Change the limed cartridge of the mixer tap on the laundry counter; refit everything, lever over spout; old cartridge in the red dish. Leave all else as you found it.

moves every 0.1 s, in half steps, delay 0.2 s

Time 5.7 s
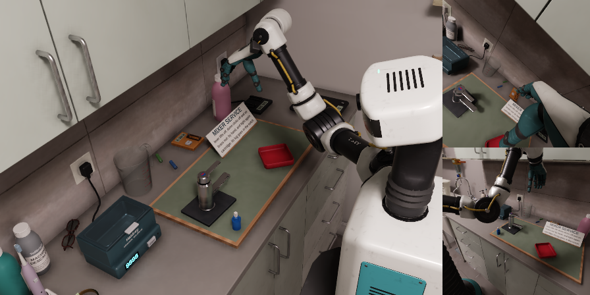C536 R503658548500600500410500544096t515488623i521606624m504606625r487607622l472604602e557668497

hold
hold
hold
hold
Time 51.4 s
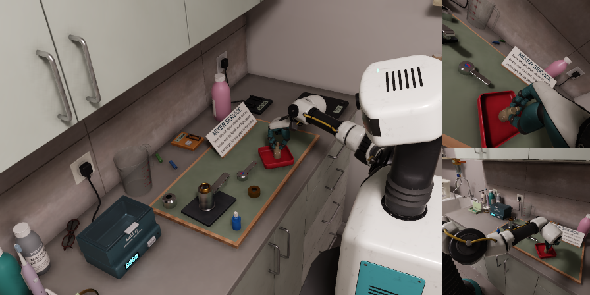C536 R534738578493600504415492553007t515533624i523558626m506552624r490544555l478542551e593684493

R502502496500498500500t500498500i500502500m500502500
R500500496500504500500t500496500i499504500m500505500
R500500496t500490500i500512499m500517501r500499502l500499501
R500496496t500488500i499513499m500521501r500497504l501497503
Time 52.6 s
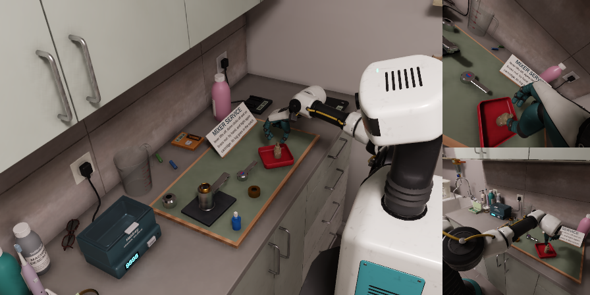C536 R531726572493600504415492552032t515523624i523570625m506571625r490540565l479539559e605673494

R451498389498500499500
R451500389
R449502388
R449502388
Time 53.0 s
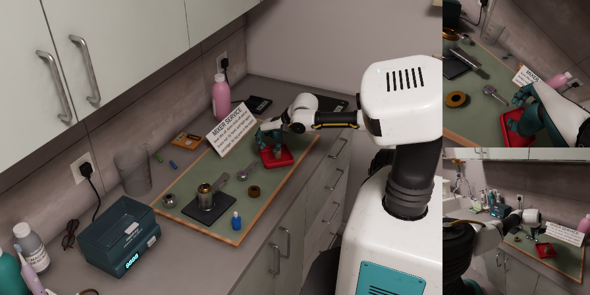C536 R522725552494600505415492552032t515523624i523570625m506570625r490540566l479539560e612658496

R452500391
R451498393498500499500
R449498392
R447500391
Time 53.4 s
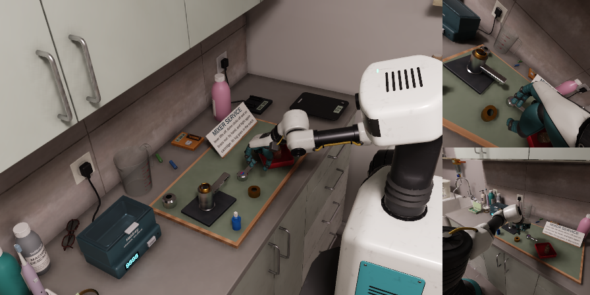C536 R511726528494600504415493553032t515523624i523570625m506570625r490540566l479539560e612680488

R449500397
R452502400
R455502404
R456502406
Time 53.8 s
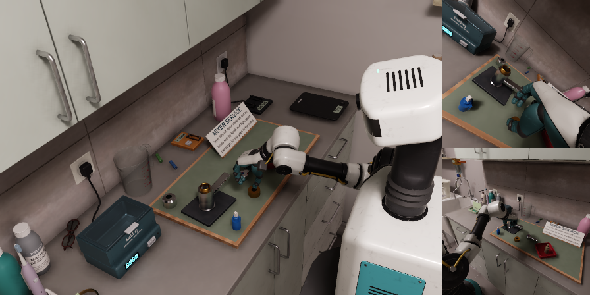C536 R502726509494600504415493553032t515523624i523570625m506570625r490540566l479539560e594711469

R465500426
R477500448
R489498475
hold
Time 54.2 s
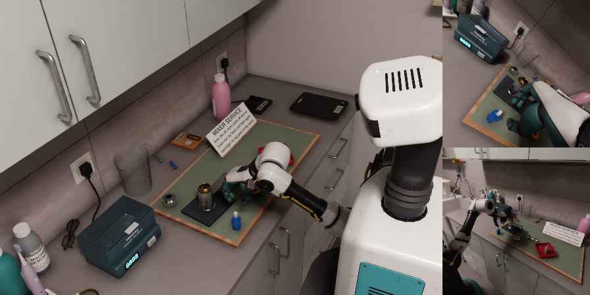C536 R494726492494600504415493553032t515523624i523570625m506570625r490540566l479539560e576724446

R499498497
hold
hold
hold
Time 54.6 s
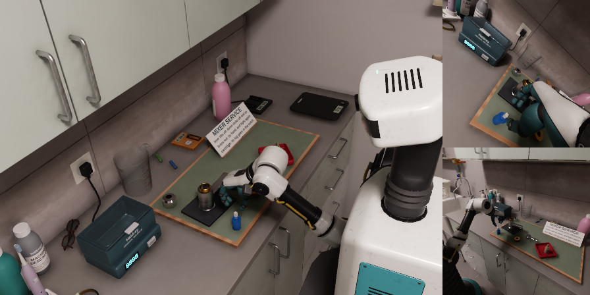C536 R494726491494600503415493553032t515523624i523570625m506570625r490540566l479539560e574725445

hold
R499498497
R498500499
hold
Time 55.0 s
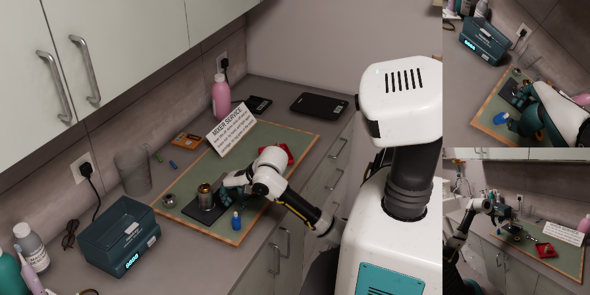C536 R493726491494600503415493553032t515523624i523570625m506570625r490540566l479539560e574725445

hold
hold
R499508497501500498500
R499522497
R500542500
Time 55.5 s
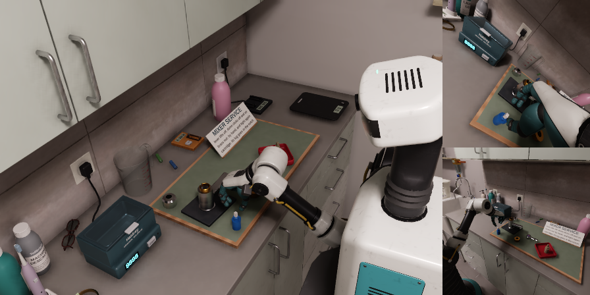C536 R493728491495600503415494553032t515523624i523570625m506570625r490540566l479539560e574725444

R500552500t500504500i500496500m500496500
R500548500
R501532498500500500500t500504500i500496500m500496500
R501514498t500504500i500496500m500496500
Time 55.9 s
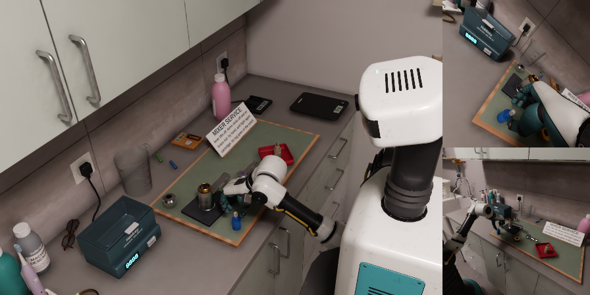C536 R493737491495600503415494553026t515526624i523567625m506567625r490540566l479539560e577726441

Ri500496500m500496500
Rt500504500i500496500m500496500
Rt500504500i500496500m500496500
Rt500504500i500496500m500496500
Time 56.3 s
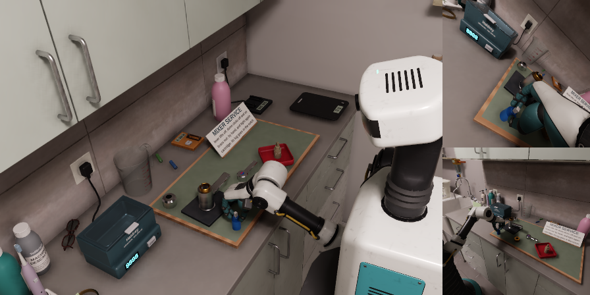C536 R494739491495600503415494553016t515531624i523561625m506562625r490540566l479539560e578726440

Rt500504500i500498500m500496500
Rt500499500i500501500m500496500
Rt500499500m500495500
Rt500505498i500497499m500499499
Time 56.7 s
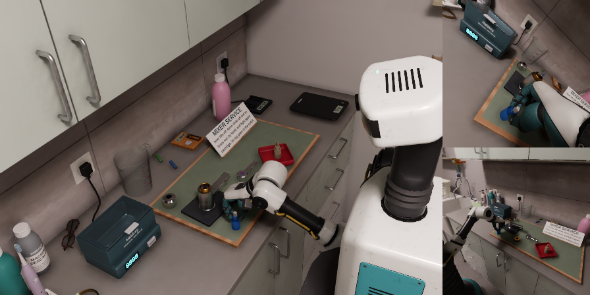C536 R494739491495600503415494553013t515532625i524561626m506558625r490540566l479539560e578726440

Rt501512497i499494499m500498499r500500498l500501498
Rt501511498r500500497l501500497
R499498497500492500500t501511497i499495498m500496498r500500497l501500497
R499498497500478500500t501512496i499493497m500495497r500500497l501500497
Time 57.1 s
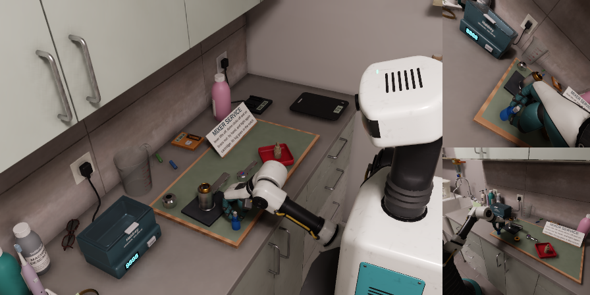C536 R494739491495600503415494552010t515534624i524560626m506558625r490540564l479539557e578726440

R498496499500456500500r500500497
R498496499500432500500i499493498r500500497l500500498
R500494500498414499500t501512496r500500497l500500498
R500494500498406499500t501514496i498492498m500495498l500500498
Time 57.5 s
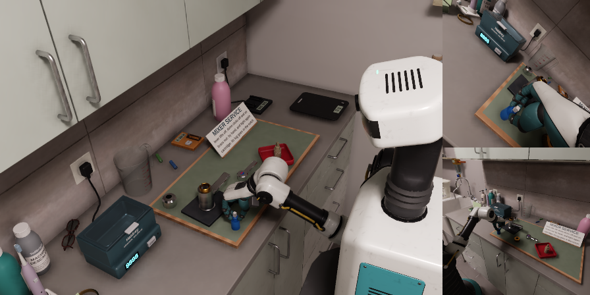C536 R493739491495600502404494527010t515534624i524560625m506557625r490540561l479539555e585722452

R498496499499408502500t502515495i498491497m500494497r500501498l500501498
R499498497499408502500t502516495m499493497r500501498
R499498497497420501500l500501499
R498498499498438499500r499501499l500501499
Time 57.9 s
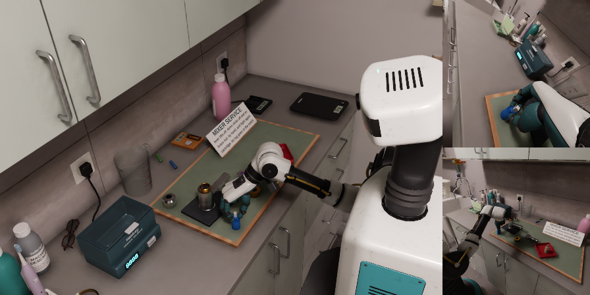C536 R494739491495600498407495463009t515535624i524560625m506557625r491541558l479540552e586712470

R498498499500460500500t501508498i499495499m500497499r500501500
R499498497500478500500t500499500i500499500m501500500r500500501l500499501
Rt500498500i500502500m501503500l500499501
R501498498500502500500t500496500i500504500m500505500
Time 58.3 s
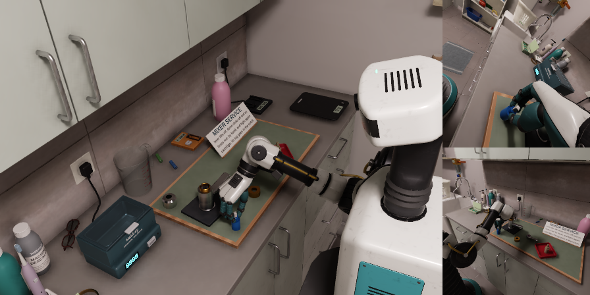C536 R493739491496600496424494435011t516533624i524561626m506558625r490541558l478540552e579710473

R501498498500506500500t500490500i500510500m500512500r500500502l500500502
Rt499490500i500509499m500511500r500499504
R499496497500508500500t499494500i500505500m500507501r500499504l501499505
R499496497500518500500i500501500r500500504
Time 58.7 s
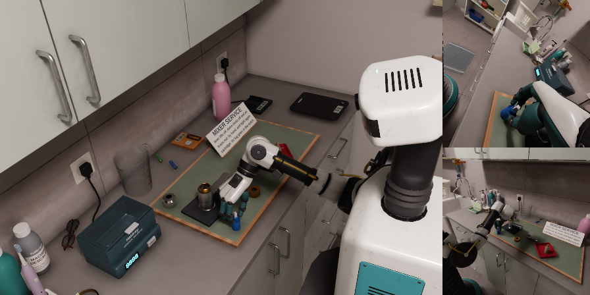C536 R493739491496600496422494437031t515524624i524570625m506569625r491540561l478540554e579710473

R502498496500538500500i500499500r500501503l501499504
R502498496502560501500r500500502l500500502
R502496496502574501500r500500502
R500496496502580501500l500500501
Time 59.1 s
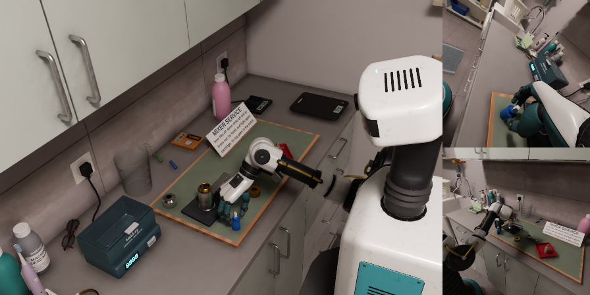C536 R494739492495600497409495458032t515523624i524570625m506570626r491540564l479539559e585711471

R500496496500570500500
R498498495500552500500
R498498499500530500500
R498498499501512498500
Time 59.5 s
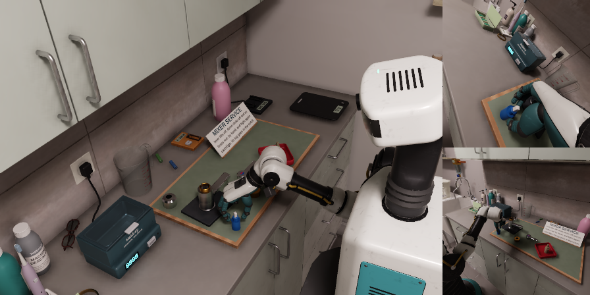C536 R494739491494600500400494505032t515523624i524570625m506570626r491540566l479539560e589718460

hold
hold
R499498497502500501500
hold
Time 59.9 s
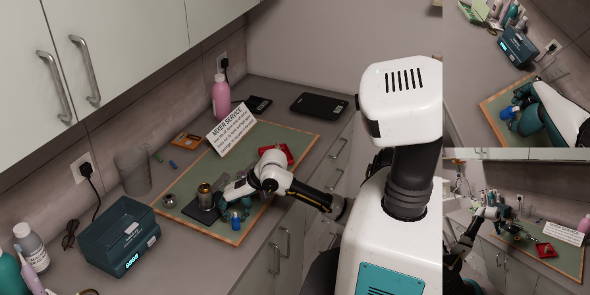C536 R494739491495600500401495510032t515523624i524570625m506570626r491540566l479539560e588719458

R499498497500500500500
hold
R497498497500498500500
R496498494500496500500t500505500i500495500m500494500
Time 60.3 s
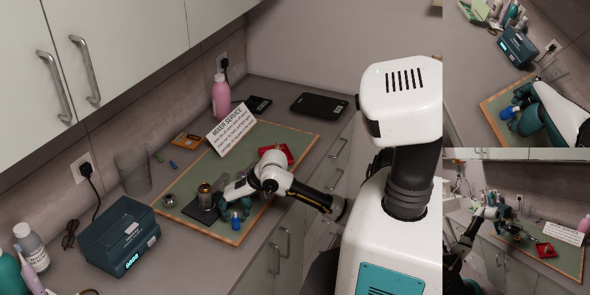C536 R494739491494600501401494510032t515523624i524570625m506570626r491540566l479539560e588719458

R496498494500498500500
R497498497500502500500t500505500i500495500m500494500
Rt500504500i500495500m500494500
R499496497500502500500t500504500i500495500m500494500
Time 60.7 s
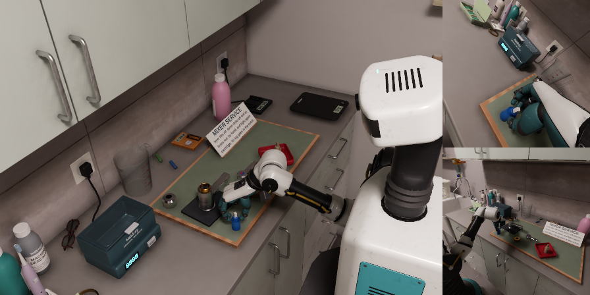C536 R493739491494600500401494510021t515528624i524565625m506564626r491540566l479539560e587719458

Rt500499500i500495500m500494500
Ri500495500m500498499
Ri500495500
Ri500495500
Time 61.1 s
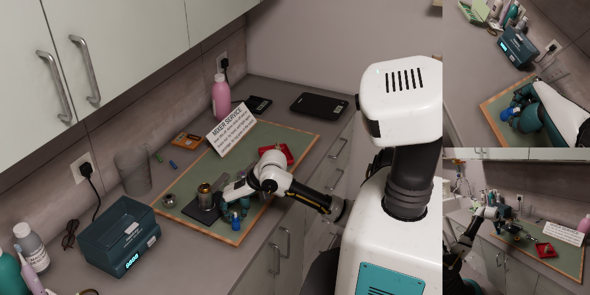C536 R493739491494600500401494510016t515528625i524558626m506559626r491540566l479539560e587719457

Ri500494500
Rt501505499i499498499m500499500
Rt501510498i499497498m500497499r499500498l500501498
Rr500500497l501500497
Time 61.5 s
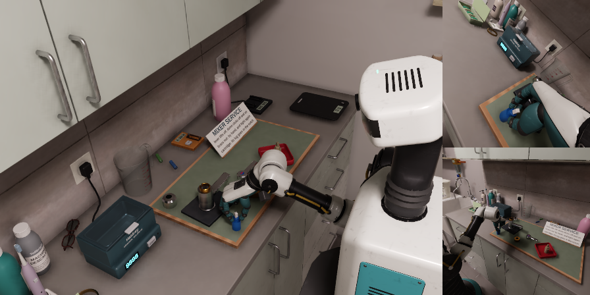C536 R493739491494600500401494510014t515527624i524555626m506559625r491540566l479539560e587719457

Ri499495498m500497499r500500497l501500497
R498492499i498493498m500497499r500500497l501500497
R499480497t501509498i498492498m500496499r500500497
R499458497t502511497i498492497m500496498r500500497l500500498
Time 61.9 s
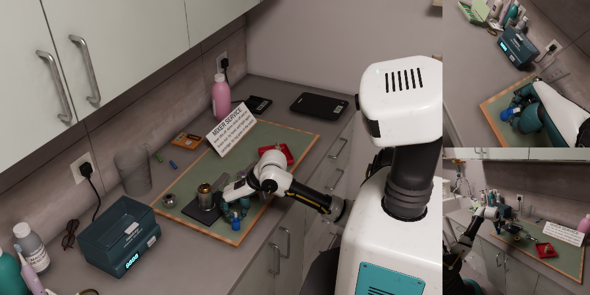C536 R493739491494600500401494510011t514531624i524556626m506556624r490540562l479539556e587719458

R498432499r500500497l500500498
R494410504500496500500t502513496i498491496m500495498l500500498
R484398512500490500500t502515496i498490497r500501498l500501498
R472402525500484500500t502517495i498489496m500494498
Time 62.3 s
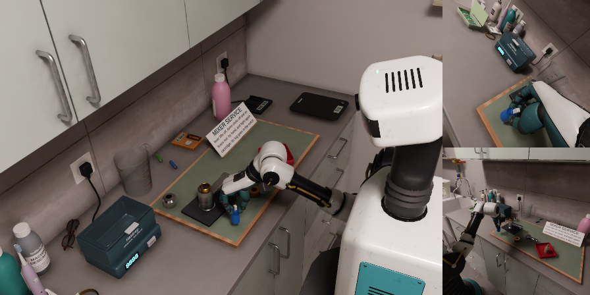C536 R492725492494600501401494508010t514531624i524556625m506555624r491540558l479539553e586716464

R460420537500476500500r499501498l500501499
R449446547500468500500m499494497r499501499l500501499
R443468554500464500500
R440486557500462500500
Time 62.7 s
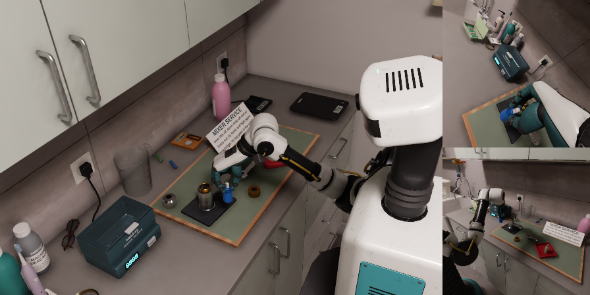C536 R485711499494600500400494494009t514531624i525555626m506555625r490541557l478541552e573707476

R441494555500464500500t503517495r500502499l500501499
R448498549500466500500
R459500539502472501500
R473506525502482501500
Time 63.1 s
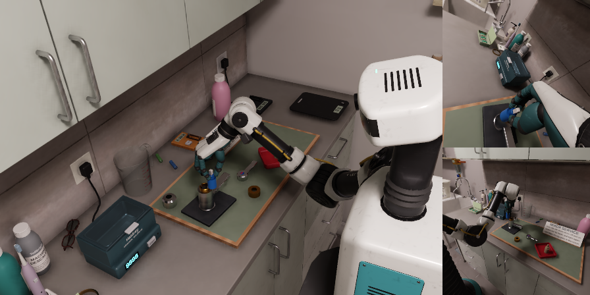C536 R473710510495600497405495468009t514531624i525555626m506555624r490543556l478542551e554699478

R486512511502490501500
R497512503t504514496i497491497m500495498
R500506500t503512497i497492497m500496498
hold
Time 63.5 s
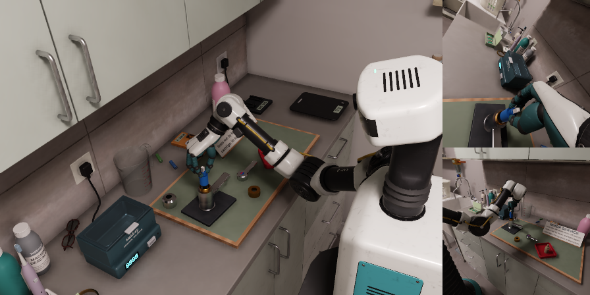C536 R469713514495600497409494459009t514531624i525555626m506555624r490543556l478542551e547695478

hold
R500496496t503514496i498490496
Rt503516495m500495498
Rt503518494i498489495m500494497
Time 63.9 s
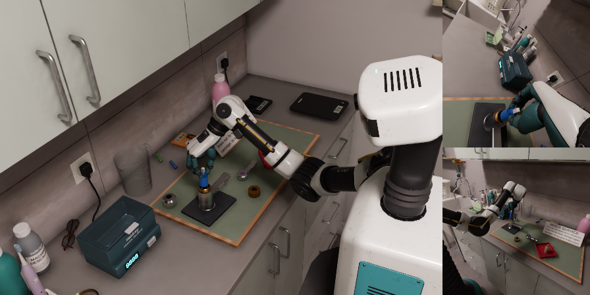C536 R469713514495600498409494460009t515531624i524555626m506555624r490543556l478542551e547696478

R503494497i497489496
R504494495t503517495
hold
R502496496
